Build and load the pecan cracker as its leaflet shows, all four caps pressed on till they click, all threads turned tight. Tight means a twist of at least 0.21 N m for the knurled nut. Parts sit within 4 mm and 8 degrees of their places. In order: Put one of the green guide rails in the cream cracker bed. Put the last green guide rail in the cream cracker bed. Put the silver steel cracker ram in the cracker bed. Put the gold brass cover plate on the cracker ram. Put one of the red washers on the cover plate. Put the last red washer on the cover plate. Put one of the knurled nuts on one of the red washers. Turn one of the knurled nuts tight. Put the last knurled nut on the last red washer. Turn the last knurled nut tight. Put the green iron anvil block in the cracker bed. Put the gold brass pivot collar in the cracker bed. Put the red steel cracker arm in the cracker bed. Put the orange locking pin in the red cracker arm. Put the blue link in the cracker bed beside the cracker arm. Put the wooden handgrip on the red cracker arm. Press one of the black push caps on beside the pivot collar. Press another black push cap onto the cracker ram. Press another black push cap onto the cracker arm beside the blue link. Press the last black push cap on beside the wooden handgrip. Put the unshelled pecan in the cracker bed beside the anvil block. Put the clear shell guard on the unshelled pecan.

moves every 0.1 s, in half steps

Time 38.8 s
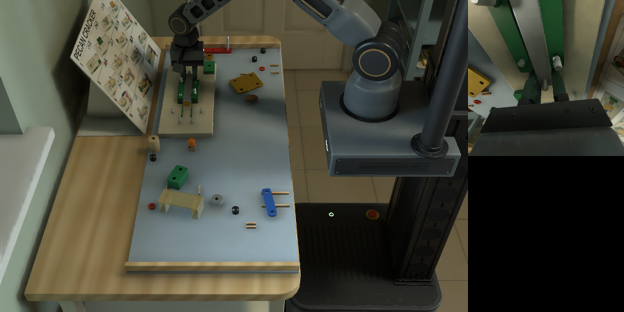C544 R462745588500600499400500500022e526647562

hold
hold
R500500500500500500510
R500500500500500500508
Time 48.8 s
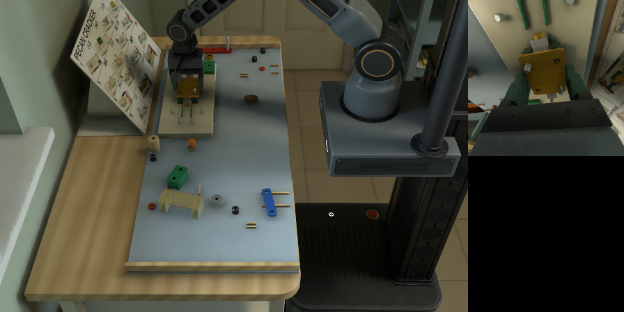C544 R462740571500600499400500500063e528640553

R499502501
R500504500
hold
R500500500
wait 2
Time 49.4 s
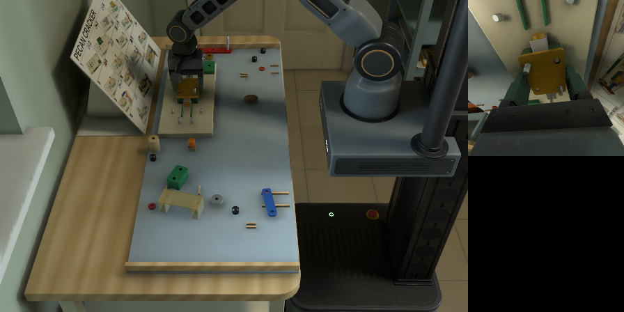C544 R462741571500600499400500500063e527641553

R500502500500500500510
R500502500500500500508
hold
hold
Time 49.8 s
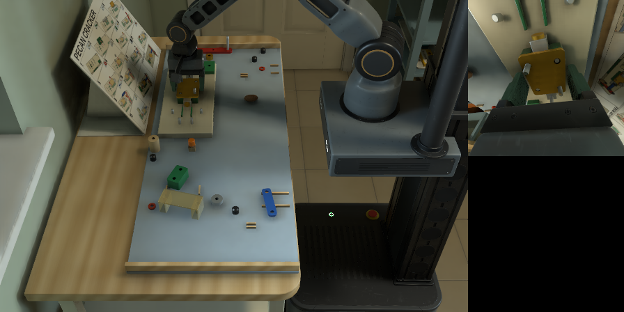C544 R462741571500600500400500500073e527641553

hold
hold
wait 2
R500478500
R500456500500500500461
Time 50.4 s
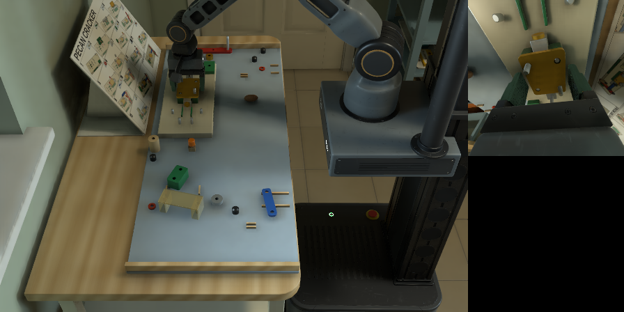C544 R462740571500600499400500500071e528640553

R500430497
R498418490500498500500
R493430458500486500500
R487458423500472500500
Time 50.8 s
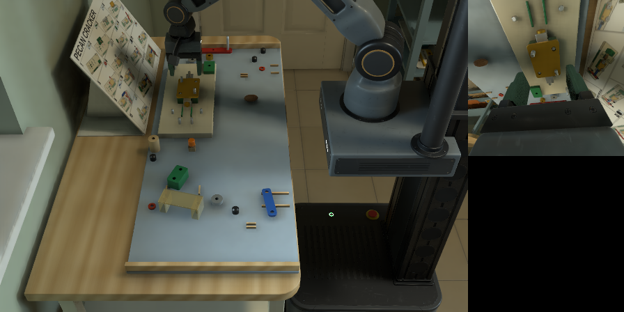C544 R461724568499600499400499497061e533634550

R484490400500464500500
R482510393500460500500
R483522392499460499500
R483524392500462500500
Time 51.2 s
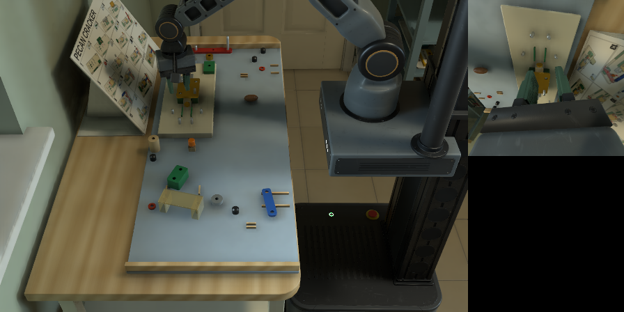C544 R458725546500600499405500469032e531634541

R482524393500462500500
R482524393500460500500
R483524392500460500500
R483524392499462501500
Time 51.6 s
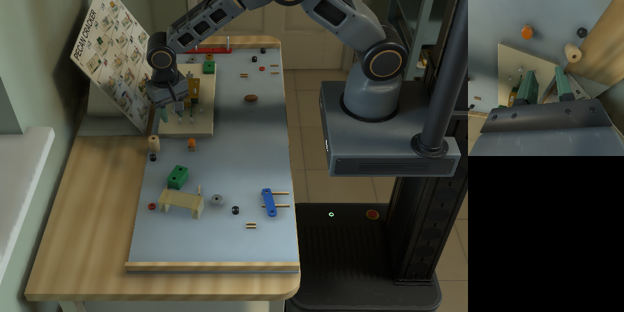C544 R454730523500600500418500443032e527639531

R483524392499462501500
R482524393500462500500
R482524393500462500500
R483524394500462500500
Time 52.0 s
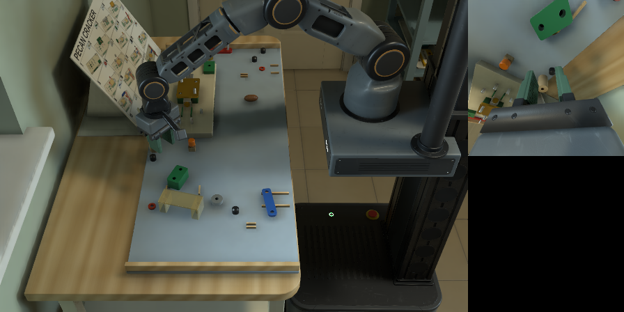C544 R450735500500600500436501423032e523647520

R485524393497460500500
R483524392497460500500
R484526397499464501500
R485528407500468500500
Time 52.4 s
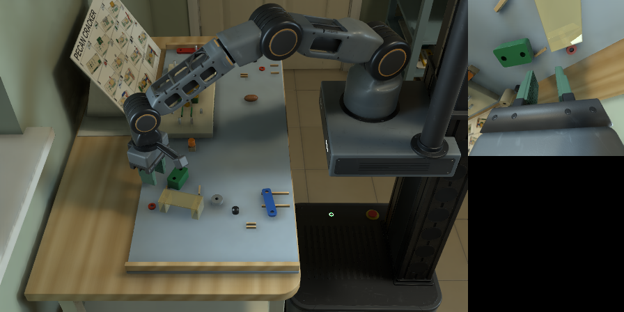C544 R447740478500600500460500408032e519661509

R489530430500474500500
R491528454499482501500
R496518477499492501500
hold
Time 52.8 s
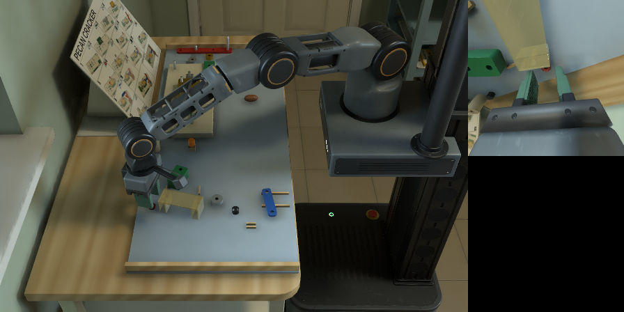C544 R445745467500600500474500404032e518673503

hold
hold
hold
hold
hold
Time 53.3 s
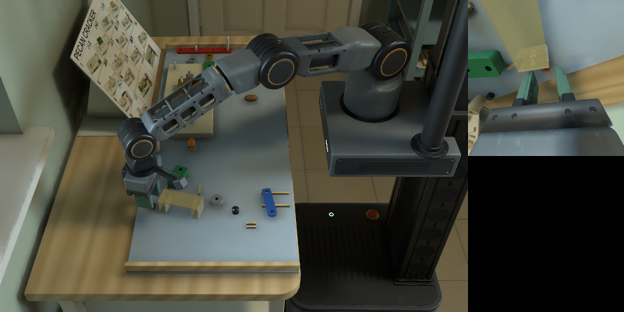C544 R445746467500600500473500404032e518673503

R496510502
R496518502499500501500
R497522503
R499514501
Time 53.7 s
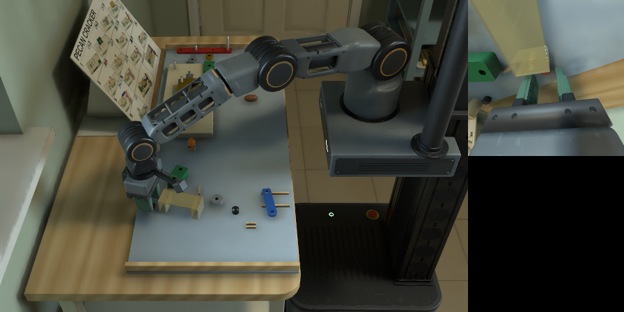C544 R444749467499600499473499404032e517675503

R500514500
R499512499
R500508500
hold
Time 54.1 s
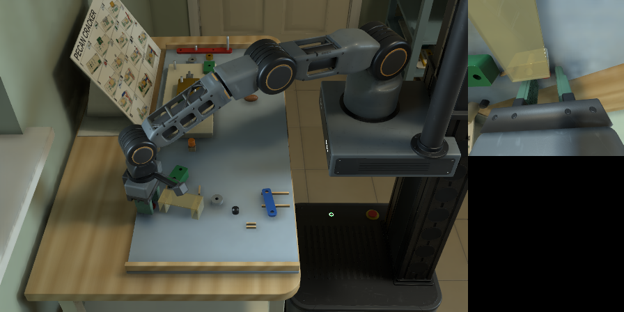C544 R444751467499600499473499404032e517676503

hold
R500500500500500500467
hold
hold
hold
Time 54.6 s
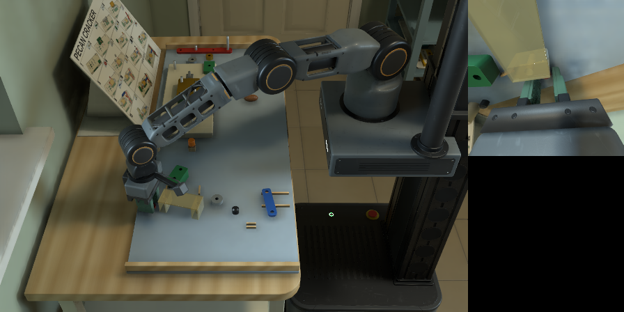C544 R444751467499600499473499404019e517676503

hold
hold
hold
hold
R500478500
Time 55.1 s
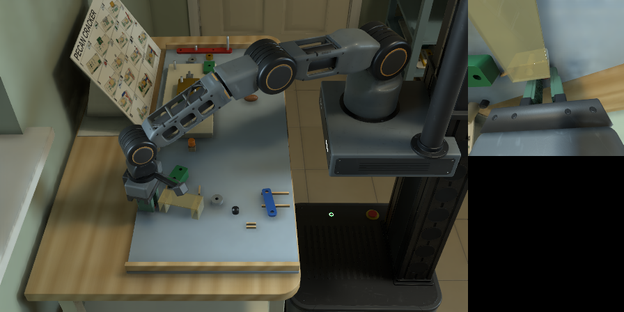C544 R444751467500600499473499404017e517676503

R502456507500502500500
R508446532500510500500
R515454563500520500500
R519466586500528500500
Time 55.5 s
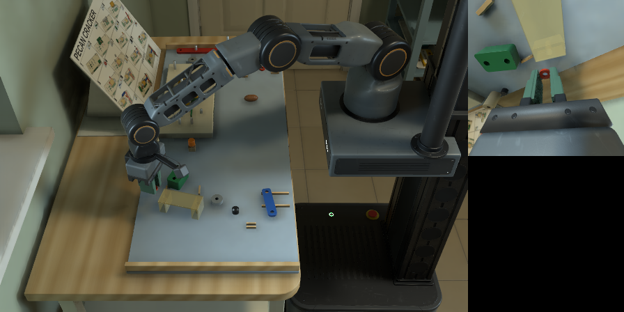C544 R446741476499600499464499407017e519664507

R522476600501532499500
R524484604501534499500
R524486604501536499500
R524488604501536499500
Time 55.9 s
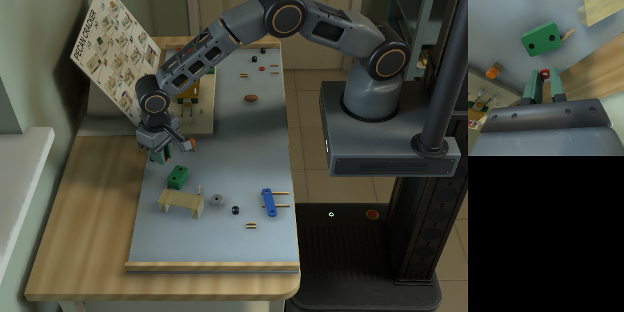C544 R451737498499600500442499419017e522649517

R524488604501534499500
R522488605500534500500
R522488605500534500500
R524488604501534499500
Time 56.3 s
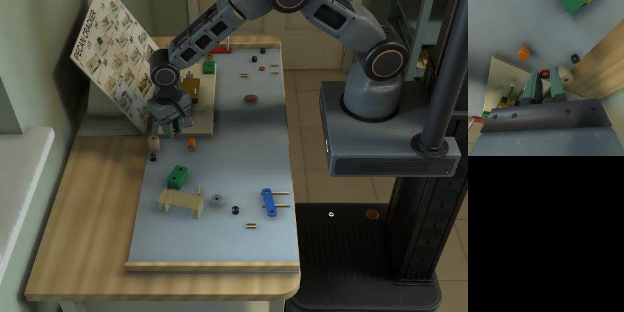C544 R456735520499600499423499436017e526640528

R524488604501534499500
R524488604501536499500
R522488605500536500500
R524488604500534500500
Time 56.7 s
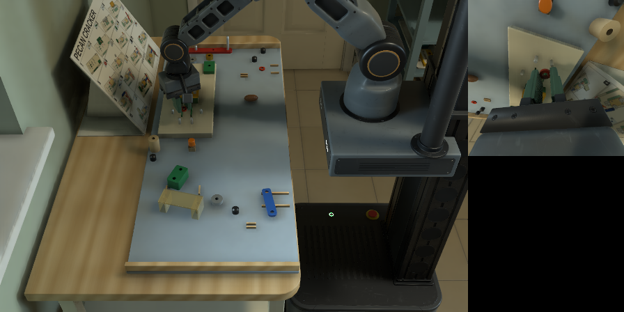C544 R461733542499600499409499457017e530635538

R522490603501534499500
R522492597501532499500
R520496587501528499500
R515504569500522500500
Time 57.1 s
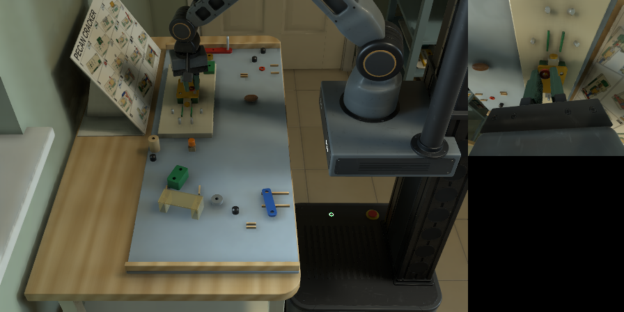C544 R466731561500600500402500478017e533633547

R509512546500516500500
R504510523
R502504507
hold
R500500500
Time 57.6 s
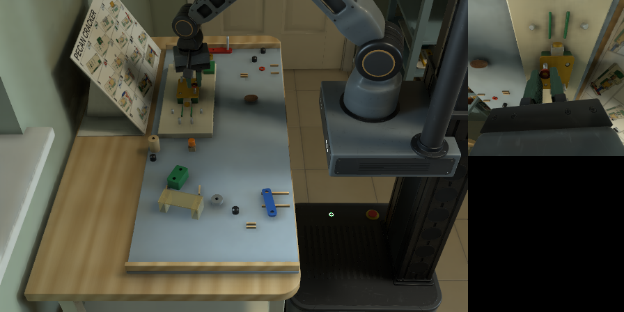C544 R467733565500600500401500483017e533633550

hold
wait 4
R500504500
R500510500
R500514500
